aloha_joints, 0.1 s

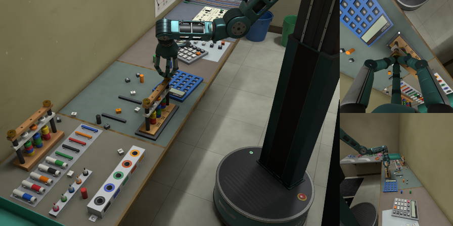R joints 28 33 61 -39 -101 -82, 456 -279 189, 2 0 -100, 67 74 1, 8, tips 0 -12 152, 11 6 152, -11 6 152. Torso joints 829. Base. Camera 1135 788 1008, -42 -65 -63, -84 54 0
[0.497, 0.578, 1.064, -0.679, -1.770, -1.425, 0.06, 0.000, -0.012, 0.152, 0.011, 0.006, 0.152, -0.011, 0.006, 0.152, 0.829, 0.000, 0.000, 0.000]

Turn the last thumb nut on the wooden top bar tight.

[0.518, 0.696, 0.832, -0.587, -1.908, -1.063, 0.07, 0.000, -0.013, 0.153, 0.011, 0.007, 0.152, -0.011, 0.006, 0.152, 0.828, 0.000, 0.000, 0.000]
